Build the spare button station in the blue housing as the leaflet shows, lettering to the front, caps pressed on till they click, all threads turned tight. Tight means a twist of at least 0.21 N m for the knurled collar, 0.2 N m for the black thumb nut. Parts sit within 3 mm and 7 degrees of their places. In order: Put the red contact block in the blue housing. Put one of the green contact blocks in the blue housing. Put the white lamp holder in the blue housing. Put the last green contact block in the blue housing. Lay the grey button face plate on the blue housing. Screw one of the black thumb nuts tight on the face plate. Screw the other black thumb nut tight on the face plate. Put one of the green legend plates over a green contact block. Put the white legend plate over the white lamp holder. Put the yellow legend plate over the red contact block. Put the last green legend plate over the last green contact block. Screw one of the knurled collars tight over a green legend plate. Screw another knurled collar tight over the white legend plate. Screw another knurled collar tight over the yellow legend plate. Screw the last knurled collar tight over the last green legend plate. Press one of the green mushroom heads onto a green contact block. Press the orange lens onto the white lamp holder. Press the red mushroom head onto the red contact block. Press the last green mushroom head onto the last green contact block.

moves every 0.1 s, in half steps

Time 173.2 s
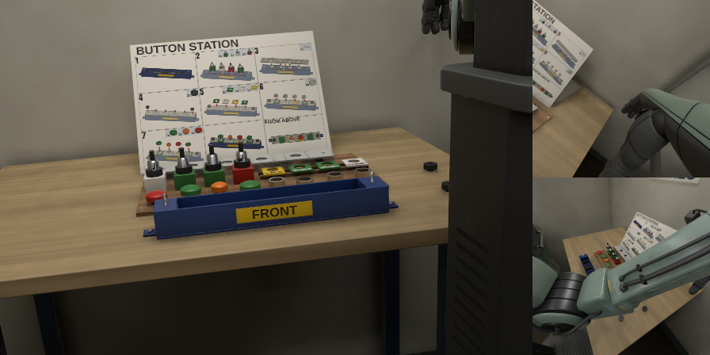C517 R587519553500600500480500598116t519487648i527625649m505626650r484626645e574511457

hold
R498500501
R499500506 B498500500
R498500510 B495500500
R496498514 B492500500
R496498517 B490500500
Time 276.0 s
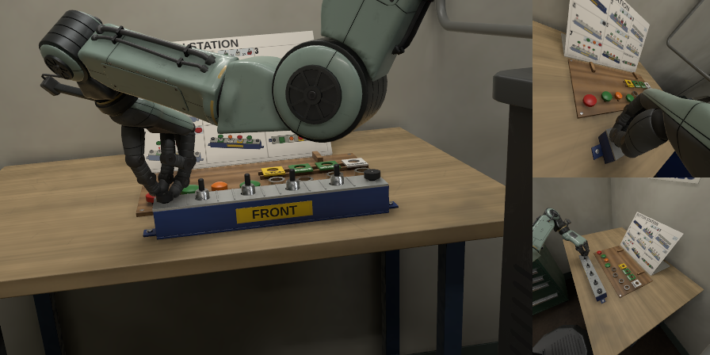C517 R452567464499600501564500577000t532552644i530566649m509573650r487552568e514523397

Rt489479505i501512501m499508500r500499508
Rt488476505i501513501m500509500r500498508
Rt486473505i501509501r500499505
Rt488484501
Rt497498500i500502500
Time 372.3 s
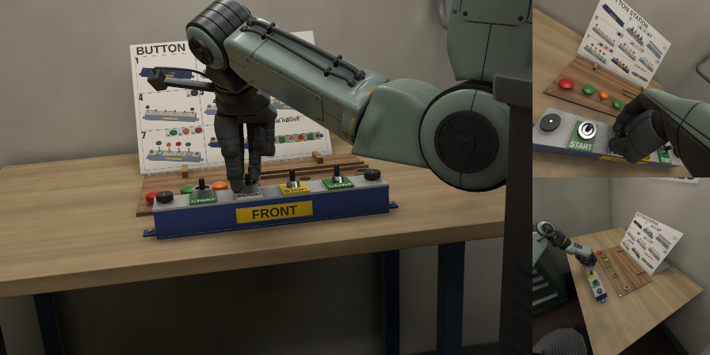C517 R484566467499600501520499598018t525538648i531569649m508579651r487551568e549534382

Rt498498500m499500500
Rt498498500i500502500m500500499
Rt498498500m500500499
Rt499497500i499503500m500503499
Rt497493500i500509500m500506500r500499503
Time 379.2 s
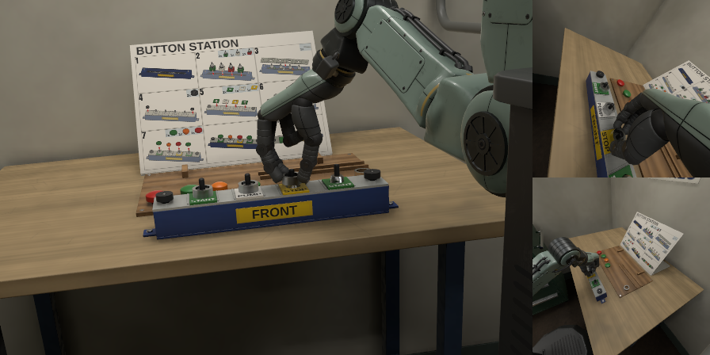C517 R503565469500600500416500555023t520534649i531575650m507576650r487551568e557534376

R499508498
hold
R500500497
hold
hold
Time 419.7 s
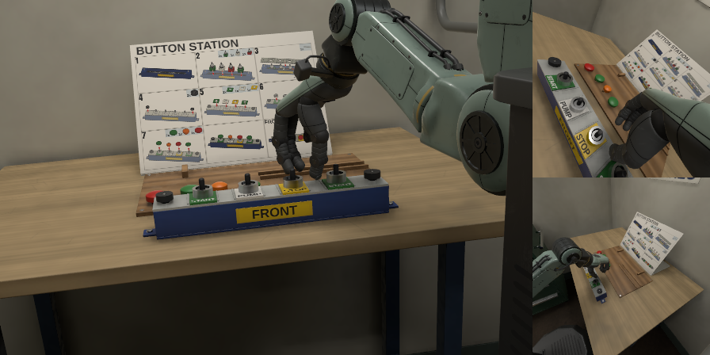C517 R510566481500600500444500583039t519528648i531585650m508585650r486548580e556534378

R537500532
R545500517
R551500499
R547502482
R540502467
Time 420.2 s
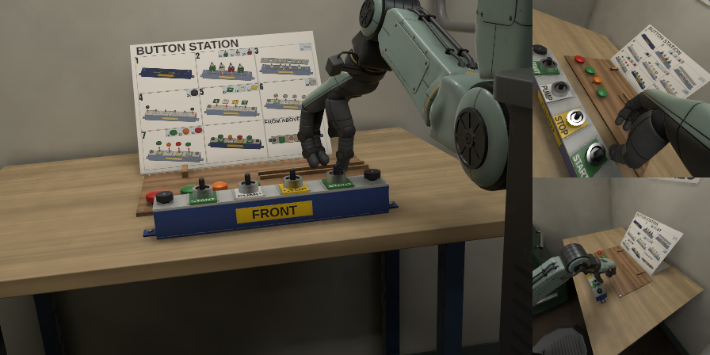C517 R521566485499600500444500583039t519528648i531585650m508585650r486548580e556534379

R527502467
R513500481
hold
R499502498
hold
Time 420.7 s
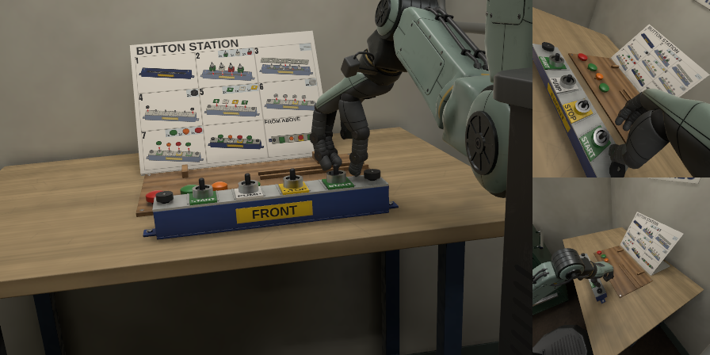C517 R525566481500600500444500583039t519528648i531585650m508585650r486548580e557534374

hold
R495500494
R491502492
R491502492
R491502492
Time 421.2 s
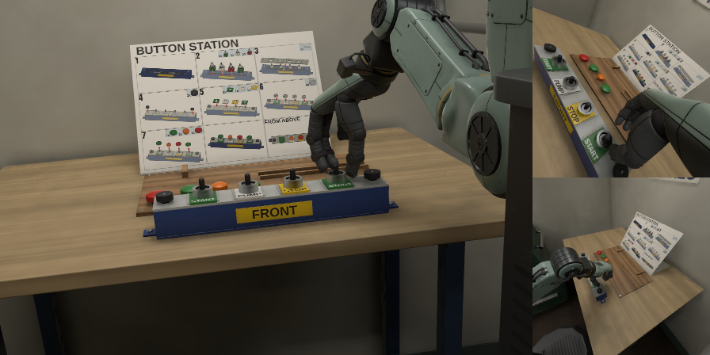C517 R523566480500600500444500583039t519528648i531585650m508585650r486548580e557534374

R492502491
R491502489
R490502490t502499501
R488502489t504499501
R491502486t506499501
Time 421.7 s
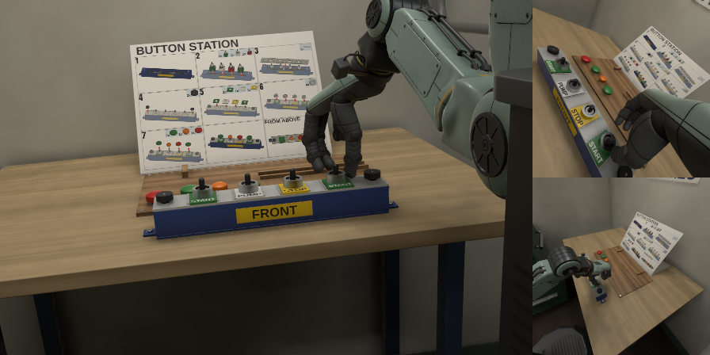C517 R521566478500600500444500583041t514526648i531585650m508585650r486548580e557534372

R492502484t508501500
R490502485t510502500
R487502487t511504500
R487502490t511506500
R485502491t509509500
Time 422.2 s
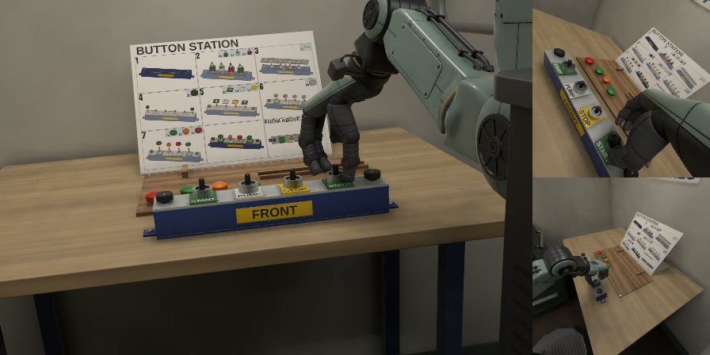C517 R520566475500600500444500583047t520520649i531585650m508585650r486548580e558534370

R485502494t507511499
R486502496t504512499
R487502497t501513498
R487500500t499512498
R488500502t497510498
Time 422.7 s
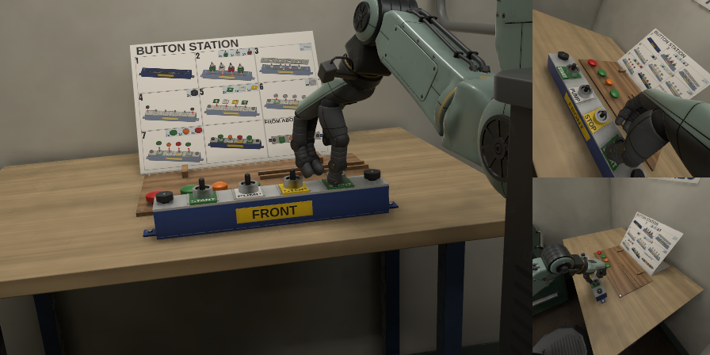C517 R516567474500600500444500583040t526527649i531585650m508585650r486548580e559534369

R488500505t495508499
R489500506t494507499
R491500508t494506499
R492500509t494504499
R493500511t494502499
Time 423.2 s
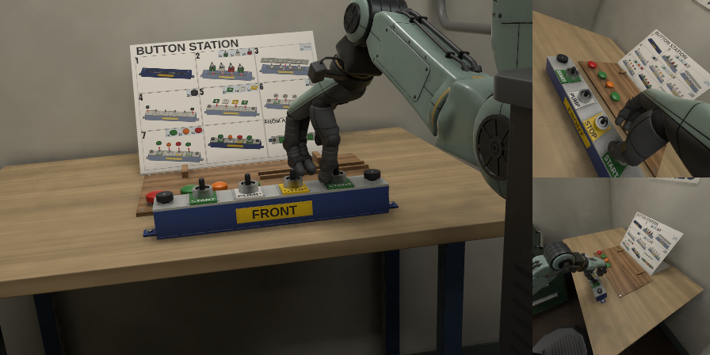C517 R513567475500600500444500583035t523532648i531585650m508585650r486548580e558534371

R496500511t494501499
R499500511t493500499
R499500511t493500500
R500500513t492500500
R501500514t492500500
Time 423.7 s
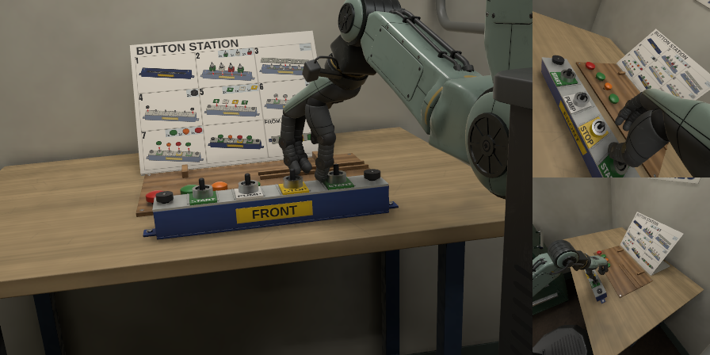C517 R512567478500600500444500583037t522530649i531585650m508585650r486548580e557534374

R504500515t492499499
R506500513t491499499
R507502512t491498499
R509502508t493496500
R509502505t497495501
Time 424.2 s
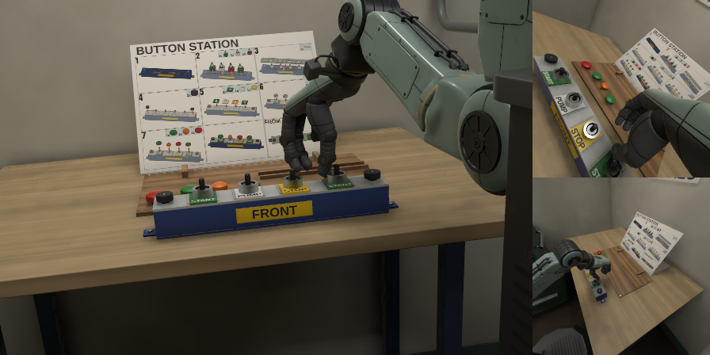C517 R512566481500600500444500583036t515531647i531585650m508585650r486548580e557534377

R511502507t498494501
R512502505t499494501
R513502503t500493501
R513502500t501493501
R514502499t501493501
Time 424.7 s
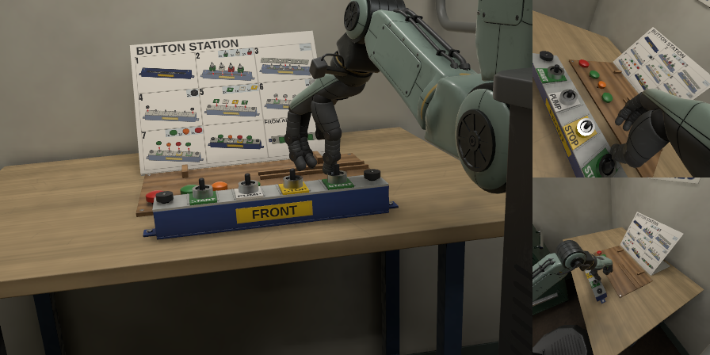C517 R515566483500600500444500583037t517530648i531585650m508585650r486548580e556534378

R516502497t500492501
R515504496t500491501
R515504493
R517504489t498489501
R515504487t496487501
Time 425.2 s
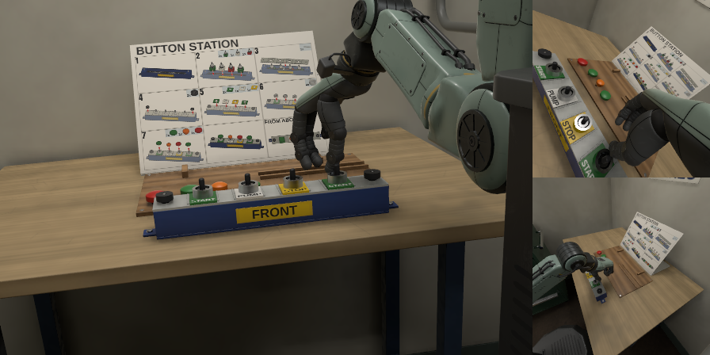C517 R517566483500600500444499583033t522534648i531585650m508585650r486548580e556534377

R500500497500500500500t495484501
Rt495482502
Rt496483501
Rt496484501
Rt496484501
Rt496484501
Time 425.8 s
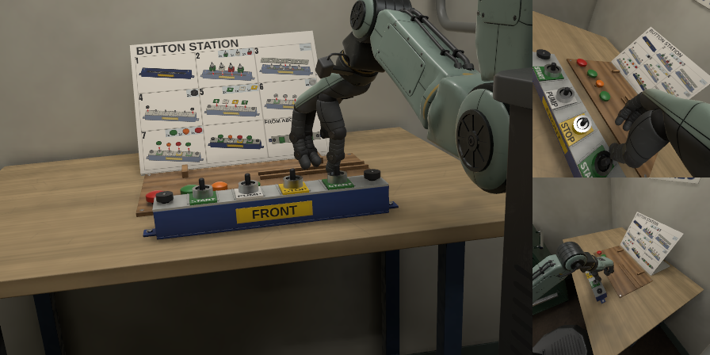C517 R516566484499600501444499583037t520529648i531585650m508585650r486548580e556534378

R505500493t496483501
R500500500
R498500504t497483501
R514502501t497485501
R532502492t498488501
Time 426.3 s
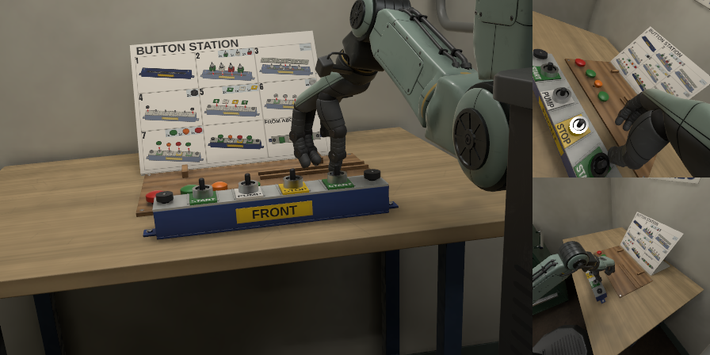C517 R517566485499600501444499583046t518521649i531585650m508585650r486548580e556534379

R540502480t498490500
R536502471t501496500
R525500467t502509500
R516502463t502512499
R505502462t502511499
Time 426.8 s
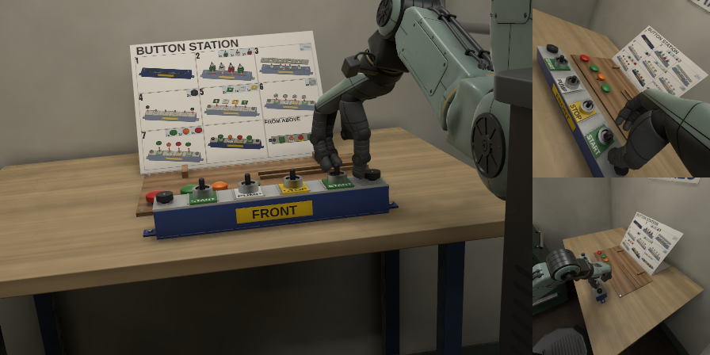C517 R525566477499600500444499583044t518523649i531585650m508585650r486548580e557534371

R494502461500498500500t501503499i500502500m501502500
R484502464500484500500t501500500
R477502472500470500500i500502500m500502500
R485502484500462500500
R496502495500462500500
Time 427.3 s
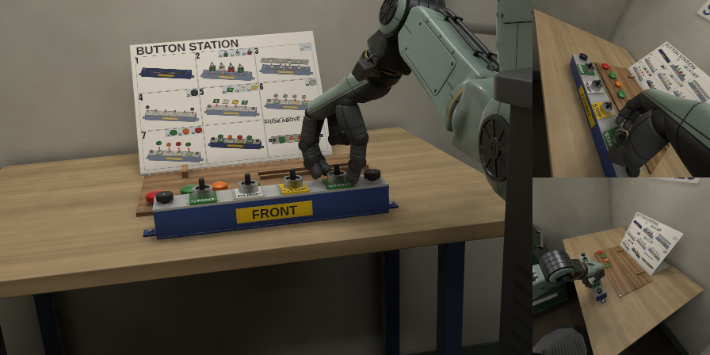C517 R521566470500600501427499568045t519524649i531588650m508588650r486548580e558534368

R502500499498476501500
R502500499498492501500
hold
hold
hold
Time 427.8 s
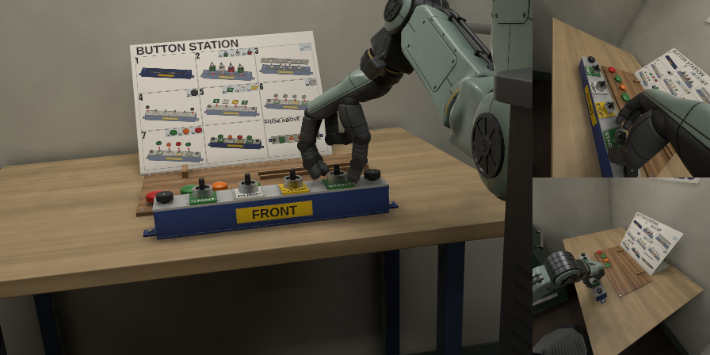C517 R521566470499600500422499562045t519524649i531588650m508588650r486548580e557534371

hold
hold
R501502504499500498500t500501500
R501504507t500506500i499497500m500498500r500500499
R501504504t500502500i500499500m500499500r501500500
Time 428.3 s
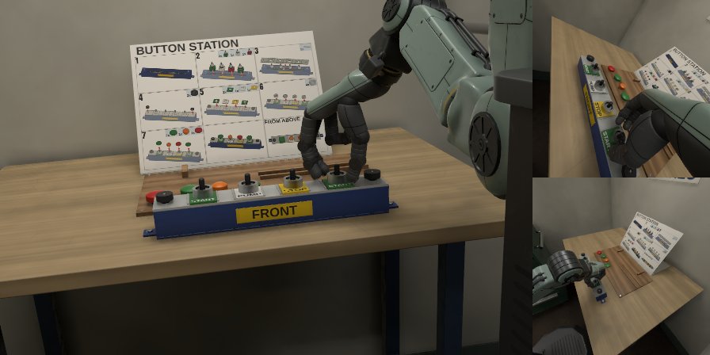C517 R521566472500600500422500562040t520528649i531586650m508587650r486548579e557534372

Rt500503500i500496500m500496500r500500501
Rt500504500i500495500m500496500r500500501
Rm500496500
Rt500504500i500495500m500496500
Rt500499500i500495500m500496500
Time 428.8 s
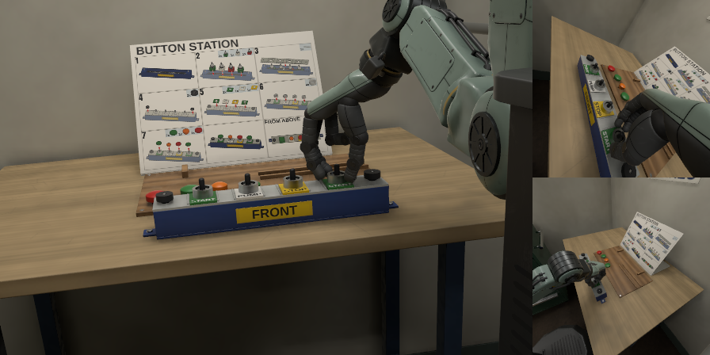C517 R521566472500600500422500563031t520531649i531580650m508581650r487548580e557534373

Ri500495500m500496500
Ri500495500m500496500
Ri500495500m500496500
Ri500500499m500495500
Rt500504499i500497499m500499499
Rt501515497i499492498m500495498r500500497
Rt502524493i498487496m500490495r500500496
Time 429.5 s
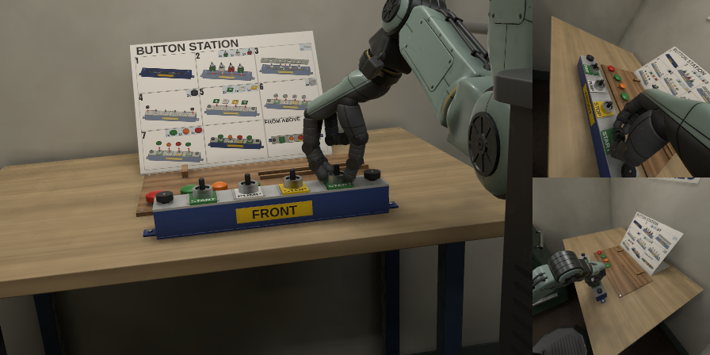C517 R521567472500600500422500563025t520532648i531574650m508576649r487548578e557534373

R500502497502502499500t502520495i498489497m500491497
R500500497502522499500t501520495i498489497m499490497r500500496
R500500497500542500500
R502502499500552500500m499490496r500500497
R502502499500552500500t505519495r500501497
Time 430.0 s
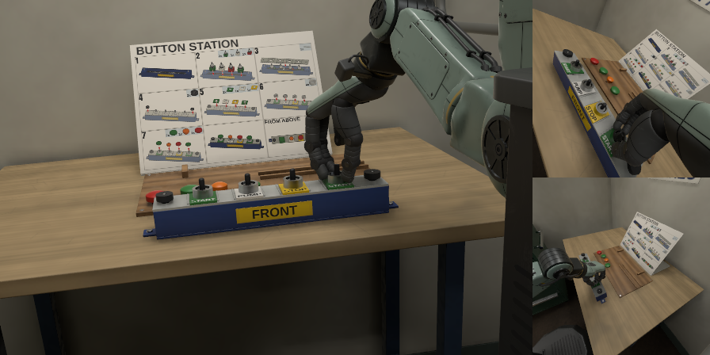C517 R521566472500600499445500584023t516533648i531573650m507575650r487548573e558534367

R502502499502552499500
R502502499502554499500t507520494i498489496r500501497
R500500497500554500500t508524493i498488496m500489495r500501497
R502500499500550500500t508526492i497487495m500487494
R502500499500530500500t509527492i497486495m500486494r500501498
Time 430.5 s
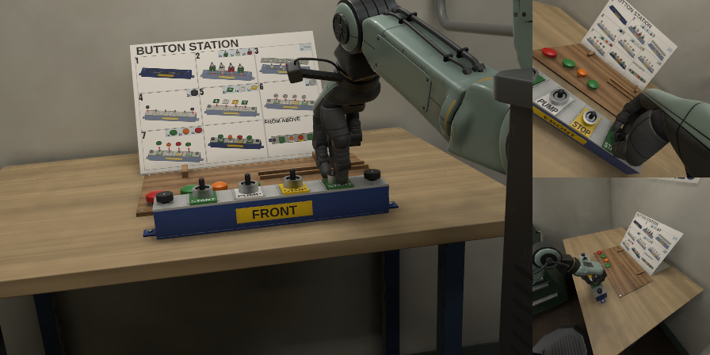C517 R521566472500600500489500599022t515534648i531572649m508576650r487550569e562533364

Rt510527491r500502499
R503500497
R503500497502502499500
hold
Rt512527491m499485493
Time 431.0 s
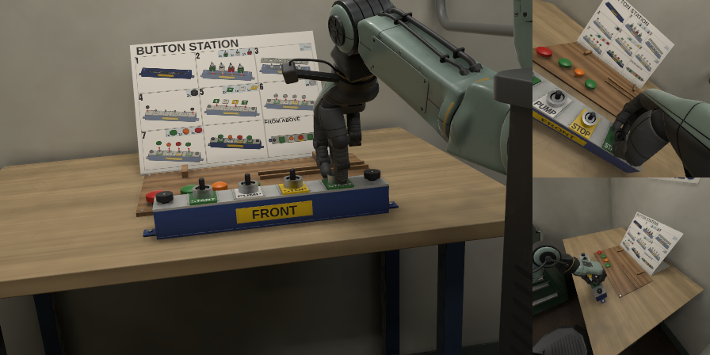C517 R521566472501600500491500600021t515534648i532572650m508576650r487552568e562533364

R503502497500504500500
R503502497500520500500
R503502497500538500500
R503502497500548500500t513527491i496486495
R503502497500548500500
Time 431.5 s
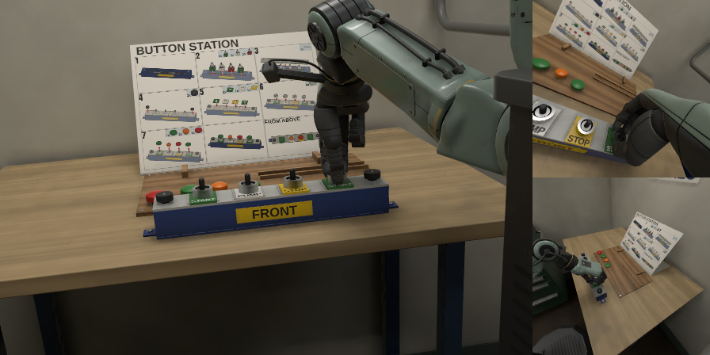C517 R521566472500600500518500598022t516534648i532572650m508577650r487552568e562533367

R503502497500548500500
R502502496500546500500
R502502496500530500500t515528491
R506502495499512498500t506520494i498490496m499487495
Rt499506498i500498499m500495498
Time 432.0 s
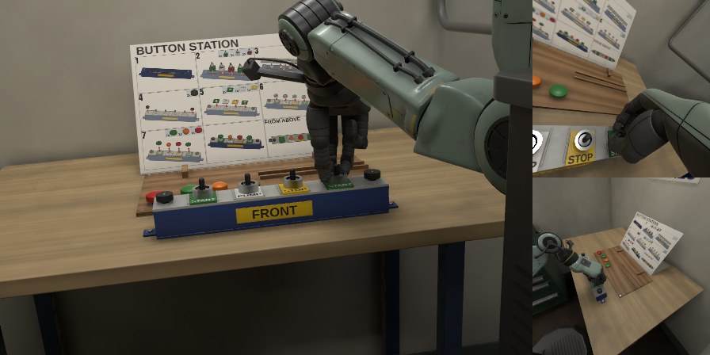C517 R520566473500600500542500591017t528538647i531569649m508577650r487552568e560534372

R506502492t491495501i501502501m501500500
Rt491495501i500503501m500501500
Rt491496500
Ri500502500m499500500
Rt498497499i500502499m500502499
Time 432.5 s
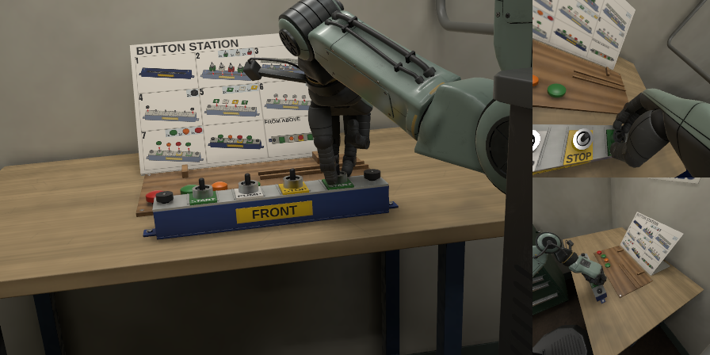C517 R521566472500600500543500590027t518531648i532575650m508579650r487552568e560534372

Rt499494500i499508499m500506499r500498503
Rt501493501i500512499m500506500r500499506
Rt502497501i499510500r500499506
Rt502500500i499504500r500499506
Rt501502500i499499500r500498505
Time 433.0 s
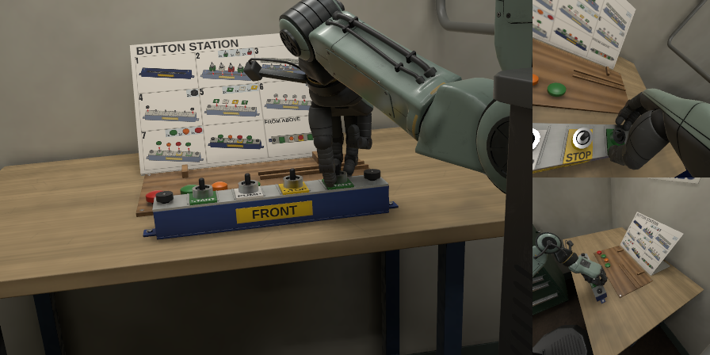C517 R521567472500600500543500590041t519526648i531587649m508585650r487550576e560534372

Rr500498505
Rr500499503
Ri500500501
R500498497
R499480498
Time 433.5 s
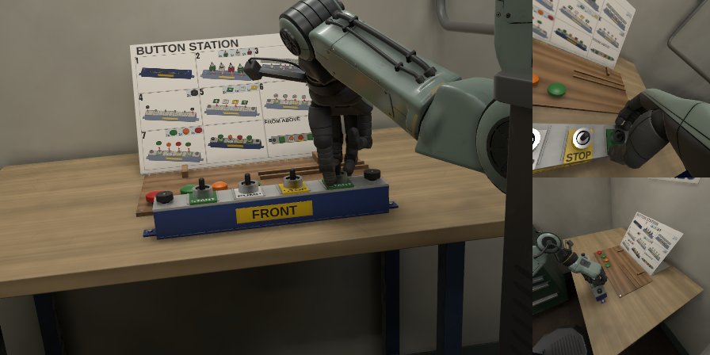C517 R521566472500600500543500590040t519527648i531586650m508585650r487548580e560534372

R493464501t500498500i500501500m500501500
R463460512500498500500
R429470524m500501500
R409488534500498500500
R403506536500496500500
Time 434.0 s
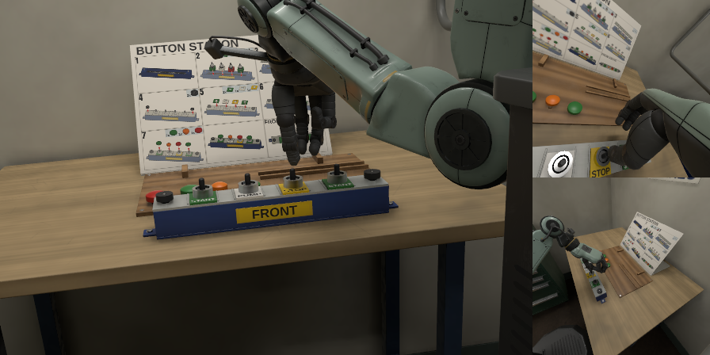C517 R505559478500600500541500591043t519525648i531586650m508587650r487548580e551534384

R400514536
R401516534
R403518536500498503500
R403518536500496503500
R403520536
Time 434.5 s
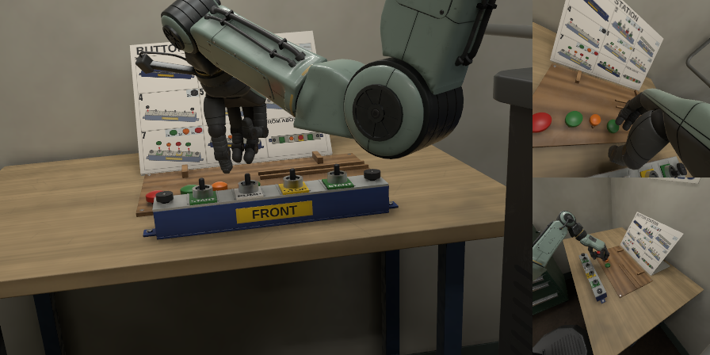C517 R477563488500600499539501592043t519525648i531586650m508587650r487548580e533529399

R406522533501498502500
R418524529501496502500
R432522525
R459518516
R484514505
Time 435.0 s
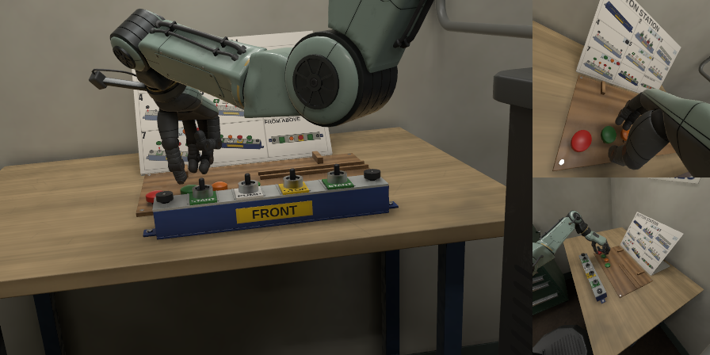C517 R459569494500600499537500593043t519525648i531586650m508587650r487548580e518521408

R497510500
hold
hold
R499516508
R496532517t500502500i500497500m500498500
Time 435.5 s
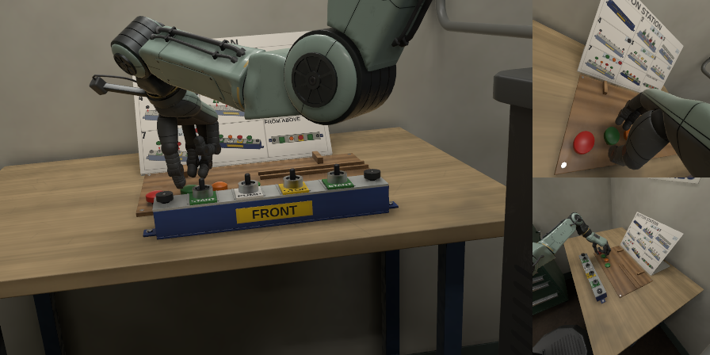C517 R458572496500600500537500593043t519525648i531586650m508587650r487548580e518521409

R497538513t500505500i500494500m500495500
R499534506i500494500m500495500
R502522499t500504500i500494500m500495500
Rt500503500i500494500m500495500
R500502497t501504499i500497499m500497499
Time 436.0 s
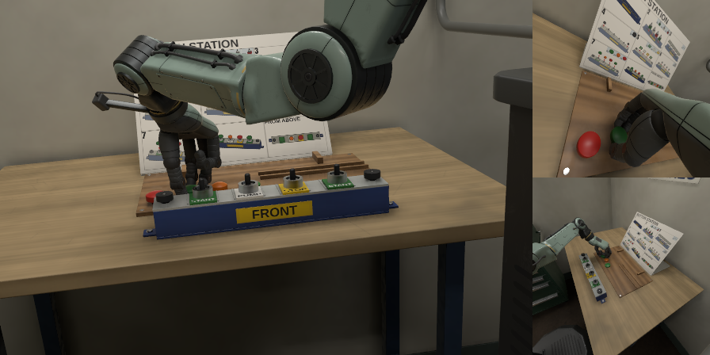C517 R458578498500600500537500593032t519530649i531579651m508581651r487548580e517520410

R500504497t501516496i499492497m499492497r500501497
Rt503528491i498486495m499487494r500500496
Rt503531490i498485495m499486494
R502498496t503531490i498484495m500485494r500500497
R502486496r500500497
